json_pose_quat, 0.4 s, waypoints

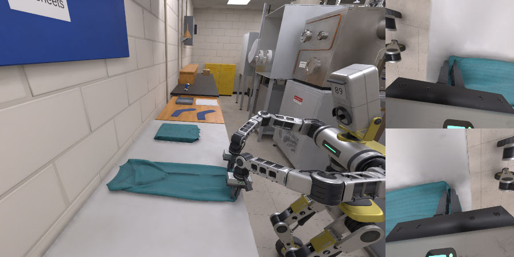R 538 -112 866, 9 0 -100, -100 2 -9, 6. L 546 96 866, 9 0 -100, 100 -2 9, 8. Base. Camera 735 748 1501, 3 -91 -41, -100 -5 4
{"right": {"position": [0.538, -0.112, 0.866], "rotation": [0.033, -0.700, 0.712, -0.033], "gripper": 0.006}, "left": {"position": [0.546, 0.096, 0.866], "rotation": [0.033, 0.713, 0.700, 0.030], "gripper": 0.008}, "base": [0.000, 0.000, 0.000]}

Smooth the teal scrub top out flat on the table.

{"right": {"position": [0.533, -0.112, 0.886], "rotation": [0.032, -0.701, 0.712, -0.032], "gripper": 0.000}, "left": {"position": [0.540, 0.096, 0.886], "rotation": [0.032, 0.713, 0.699, 0.030], "gripper": 0.006}}
